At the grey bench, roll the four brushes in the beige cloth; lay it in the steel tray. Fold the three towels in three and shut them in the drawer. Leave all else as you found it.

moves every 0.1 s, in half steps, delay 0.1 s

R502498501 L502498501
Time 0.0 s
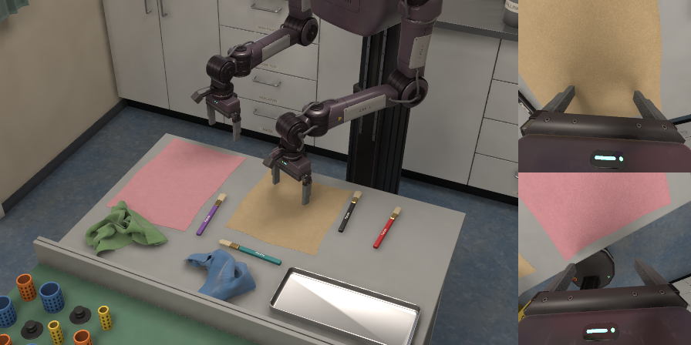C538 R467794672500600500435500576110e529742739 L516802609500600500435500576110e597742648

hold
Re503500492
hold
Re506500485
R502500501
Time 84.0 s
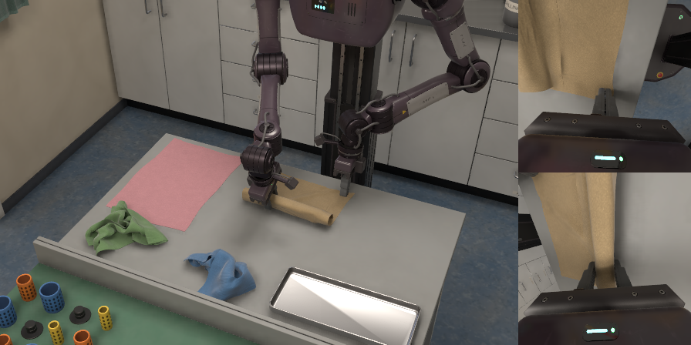C538 R502803601516593534461538416032e503738670 L553806610494599487541515590000e638733652

hold
hold
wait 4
R499502503489502504500 L504498507
R499504503478502510500 L503490505501502497507
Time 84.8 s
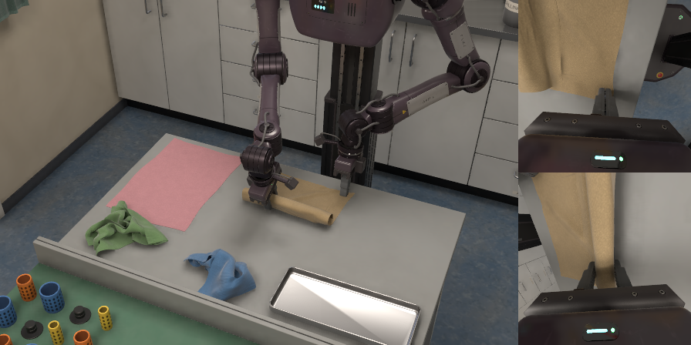C538 R502803600515593533461537416032e503738670 L553806610494599487541515590000e638733652

R498504505475500512500 L501480502
R500504504475500512506 L498476501502502499512
R500504504475500512500 L495474498
R500502504476500511500 L491474496504500498518
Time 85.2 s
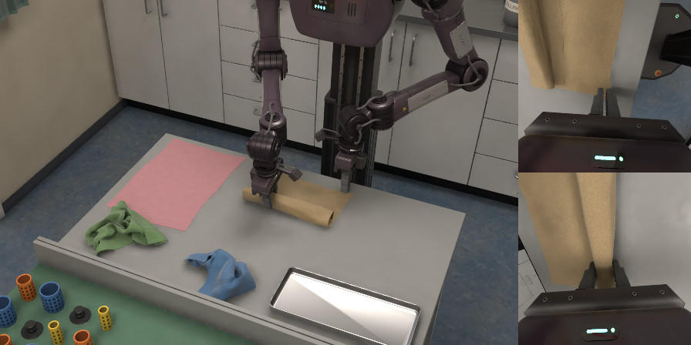C538 R502804601507599515458516411029e503741681 L553802610495599488542513590012e637733654

R499502503476500511500 L488472491507500496500
R499502503476500511506e494502540 L483472486507500496510
R500502504475500512506 L479474482507500496500
R500500504475500512506 L478478480509500495509
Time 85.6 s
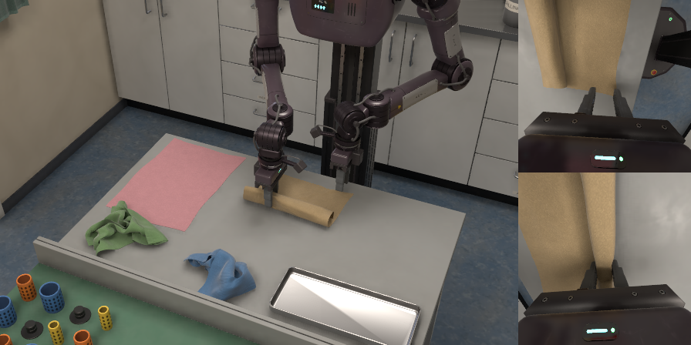C538 R502804601499600496457496410025e502742691 L550796608497600492543508590033e629736660

R501498502475500512500 L476480477511500494500
R501498502475500512500 L475482475511498494508
R501496502475500514500 L472484474511500494500
R499494503475498512500e484496534 L471488477512500493504
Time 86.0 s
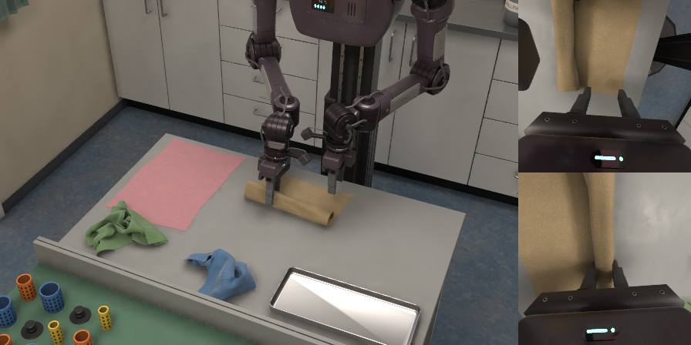C538 R502804602489597477458475413024e498741701 L545792602501600501542499591050e614740661

R502494504476500511500 L472492479512500493500
R502492504475500512506 L473496481511500496503
R502492504475500512500 L475496480511500496500
R502494504475500512500 L474496482512500493500
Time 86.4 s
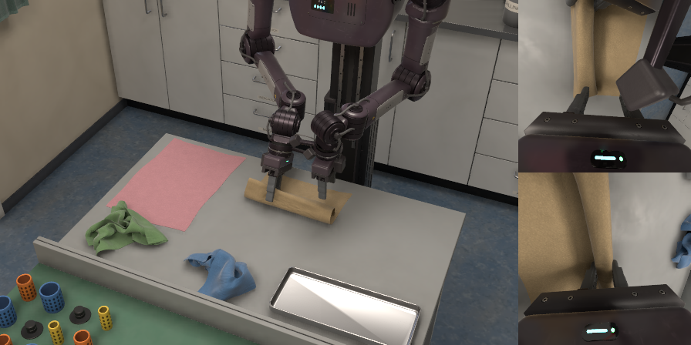C538 R502803602481589460462455419024e494740708 L539791597505599510542489590057e601741656

R502494504475500512500 L475498484511500494500
R501494502476500511500 L480500488510500497500
R501494502486500508500 L490500494505500497500
R502498504 Le501500486
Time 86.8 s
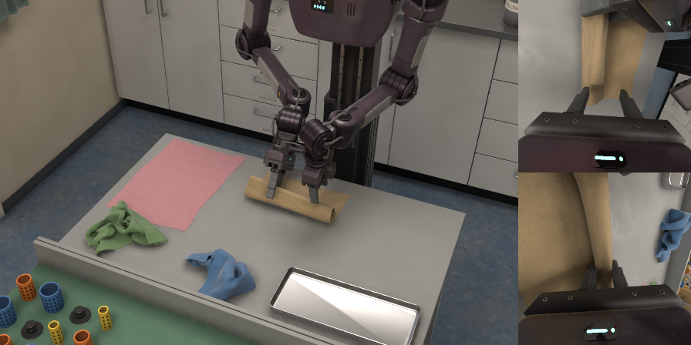C538 R502802602474579445466439428024e491739712 L534791594509598518542480588057e591741650

L503500501500500500503
R503498501492500502500 L495500496504500500500e498500483
R504496503482500508500 L486502492508500498500
R502496504483500507500 L487502493505500497500
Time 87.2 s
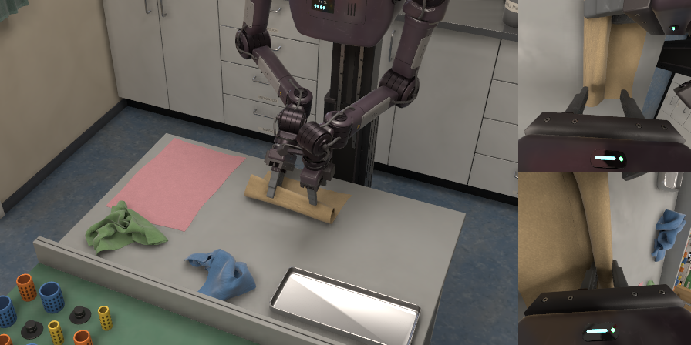C538 R502801602472576441468435431024e491739713 L533791593510597521542477588060e591741647

Le497498486
hold
R502498504495500503500 L503500501502500499500e502500487
R502496504486500508500 L497502499505500497500e491498480
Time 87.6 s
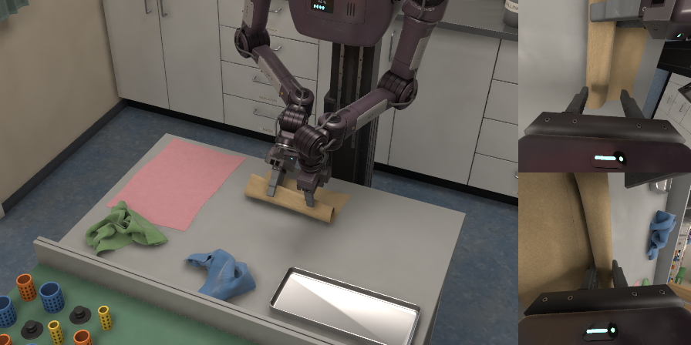C538 R502801602471572437469430435024e490738715 L531791592511597523541475588060e589741644

R502496504478500510500 L492504498507500496500
R502496504475500512500 L490502499507500496500
R502494504475500512500 L493502499508500498500
R502494504475500512500 L498502501508500498500
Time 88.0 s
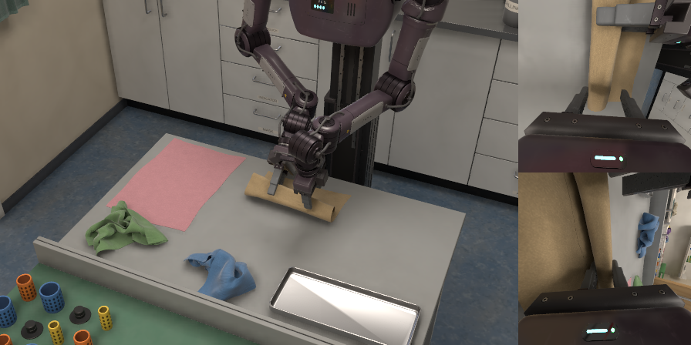C538 R503800603465558426475419448024e490738716 L529792592514595528540469586060e587740641

R505496504480500509500 L501502502505500497500
R504498503489500506500
R503498501496500502500
hold
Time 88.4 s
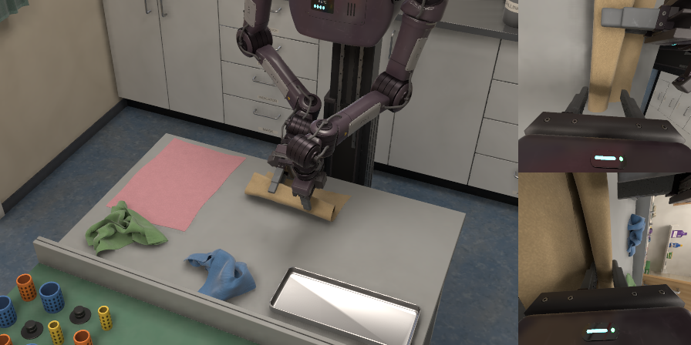C538 R503800603462547420480412458024e492738716 L529793592515594531540465585060e584739639

R501498502
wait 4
R502500499 L503500501
hold
L503500501
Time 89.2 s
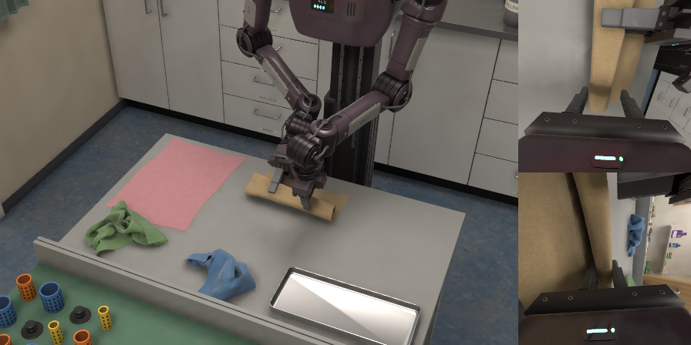C538 R503800603463547420480412458024e492738716 L529793591515594531540465585060e584739639

hold
hold
L502516499500498500504
L502532499
L502534504
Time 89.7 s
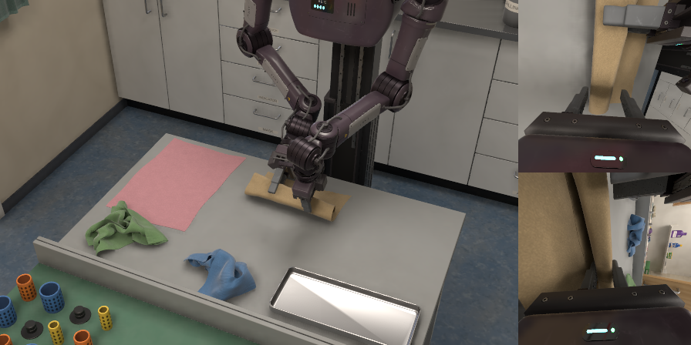C538 R503800603463547420480412458024e492738716 L530795591515594531539465585060e584739639

L504528507499500503497
L505522509499500503496
L506518511500500500500
L504512507
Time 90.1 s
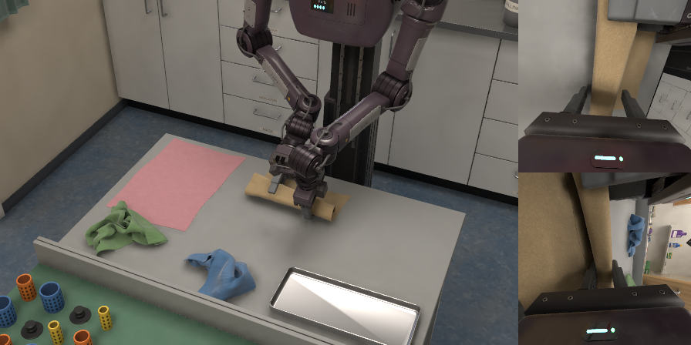C538 R503800603463547420480412458024e492738716 L530801592514594531539466585064e585739640

L503504505
L502500504500500500496
L502502504
L502502504
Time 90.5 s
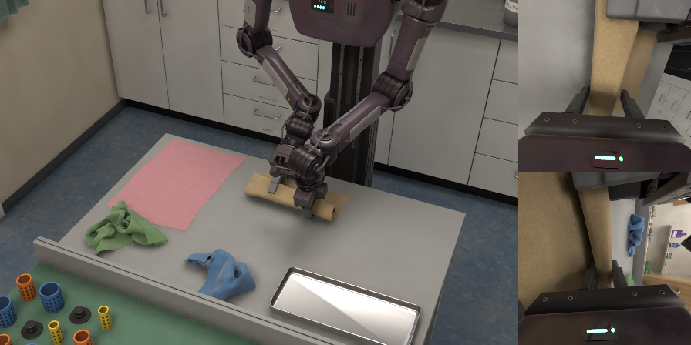C538 R503800603463547420480412458024e492738716 L530803593515594531539465585060e585739640

L502502504
L502500504498500501496
hold
L501498502500500500496
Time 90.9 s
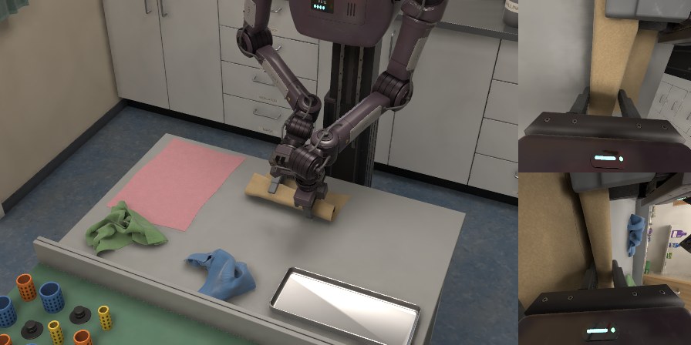C538 R503800603463547420480412458024e492738716 L531803594514594531539466585051e585740641

hold
L500500500500500500496
hold
L503498501
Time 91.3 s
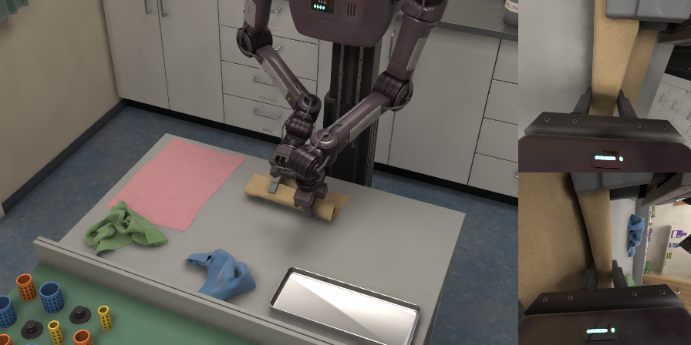C538 R503800603463547420480412458024e492738716 L530803593515594531539466585043e585740641

hold
hold
L501500502500500500497
hold
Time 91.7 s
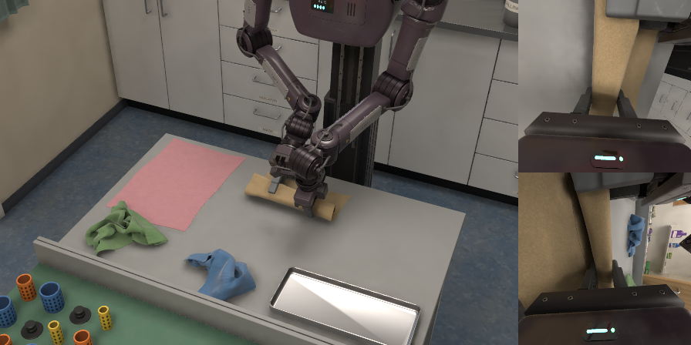C538 R503800603463547420480412458024e492738716 L531803593515594531539466585040e585740641

L501498502500500500497
hold
L501498502500500500497
hold
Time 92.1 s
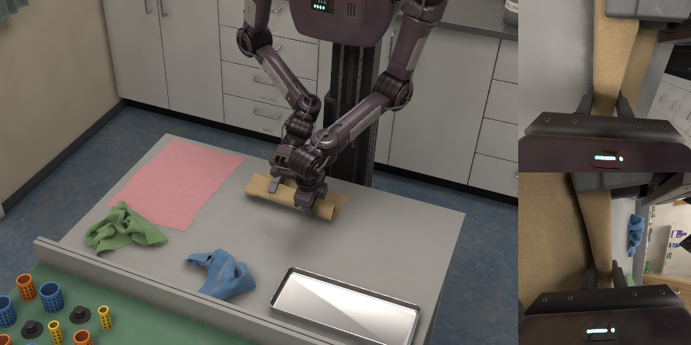C538 R503800603463547420480412458024e492738716 L531803593515594531539465585036e585740641

L501500502500500500497
hold
L501498502498500501497
hold
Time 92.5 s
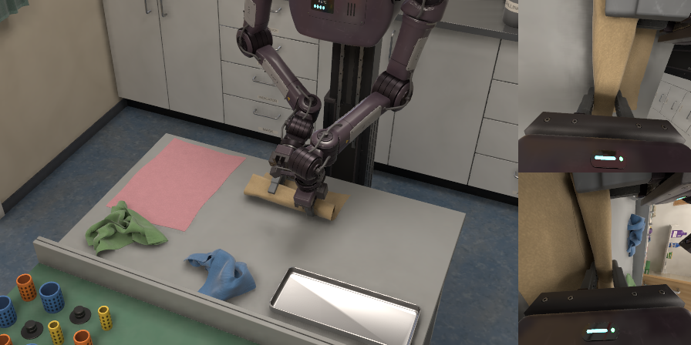C538 R503800603462547420480412458024e492738716 L531803593515594531539465585035e585740641

hold
hold
hold
L500496500500500500497
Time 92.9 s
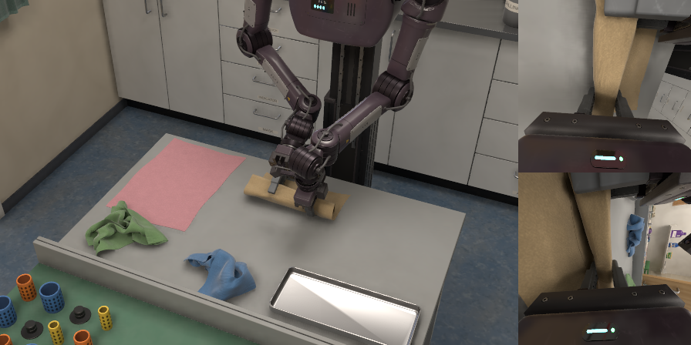C538 R503800603462546420480411458024e492738716 L531803593515594531540466585034e586740641

R502500504 L501496502500500500497
hold
hold
hold
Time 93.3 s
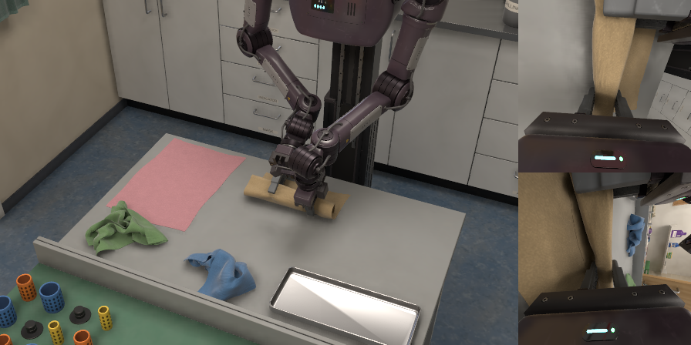C538 R503800603462547420480412458024e492738716 L531803594515594531540466585033e586740641

hold
hold
hold
R504498503500500500510
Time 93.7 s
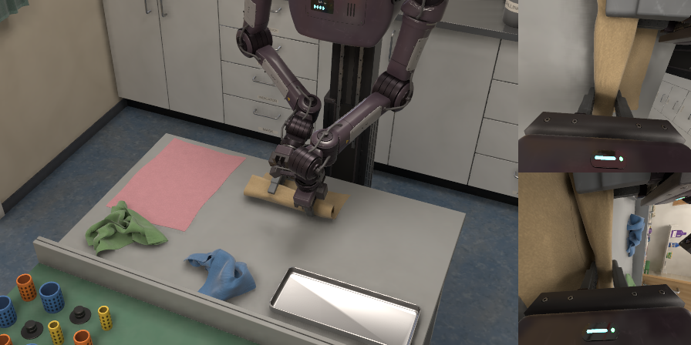C538 R503800603462547420480412458024e492738716 L530803593515594530540466585033e586740641

R502496499500500500514
hold
R502496499
R500494500
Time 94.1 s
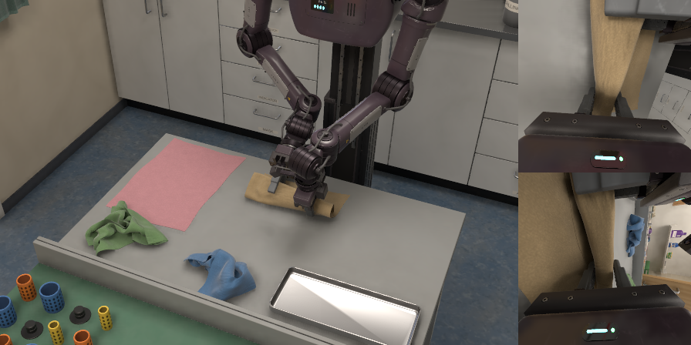C538 R503800603462547420480412458031e492738716 L531803593515594530540466585034e586740641

L501500502500498500497
hold
hold
hold
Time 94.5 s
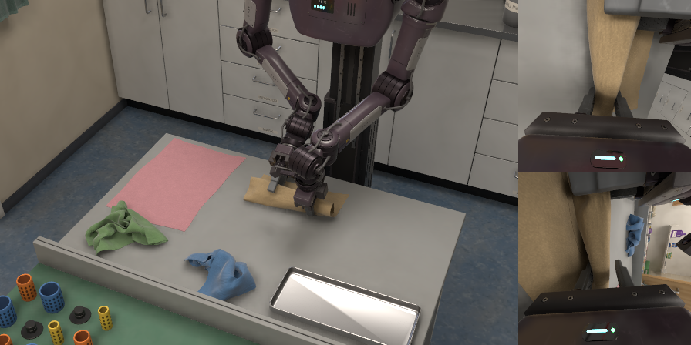C538 R503799603462547420480412458038e492738716 L531803593515594531539466585033e585740641

hold
hold
hold
L501498502500500500497
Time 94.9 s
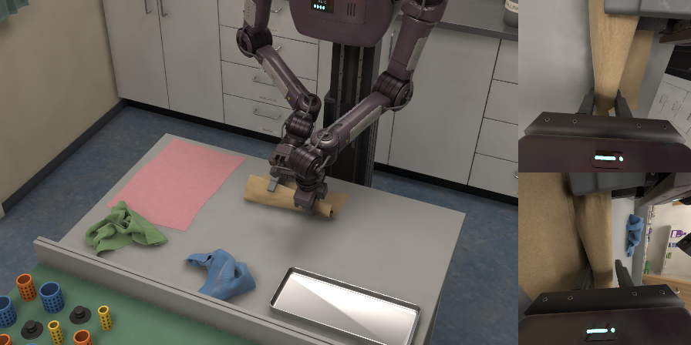C538 R503799603462547420480412458038e492738716 L531803593515594531539466586032e585740641

hold
hold
R505496509
R508490518 L503498501500500500497
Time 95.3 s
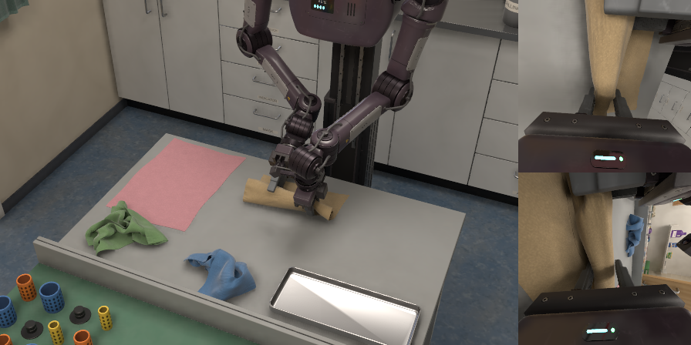C538 R503799603462547420480412458038e492738716 L530803593515594531539466586032e585740641

R512486525
R513484527
R512484525
R511484524
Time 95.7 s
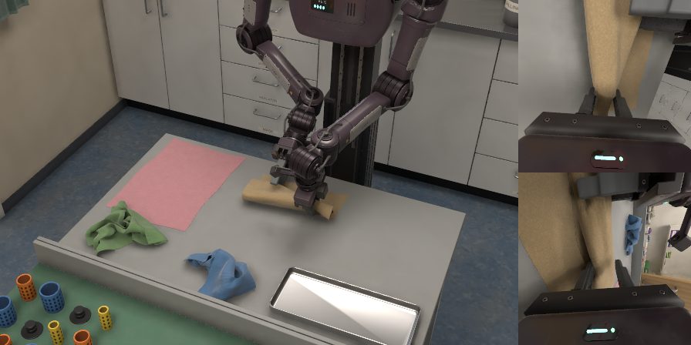C538 R505796608463547420480412458038e492737719 L531803593515594531539466586032e585740641

R509490520
hold
L501500502501500502497
hold
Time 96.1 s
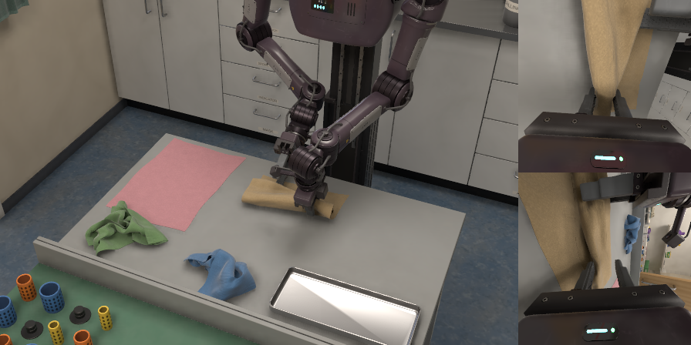C538 R506794611462547420480412458038e491736722 L531803593515594531539466586031e585740641

L501498502500502500500
R501498502
L501498502500500500500
hold
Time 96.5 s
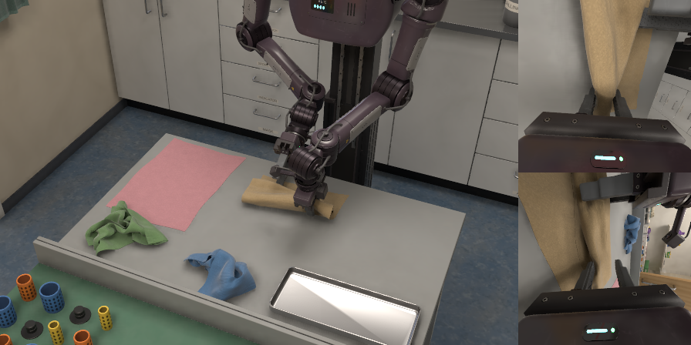C538 R506794611462547420480412458038e491736722 L531803593515594531540466585031e585740641

hold
hold
hold
hold
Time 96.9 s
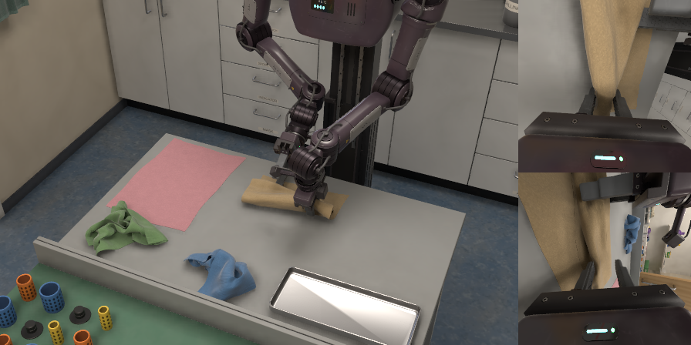C538 R506794611462547420480412458038e491736722 L531803593515594531539466585031e585740641

hold
hold
hold
hold
hold
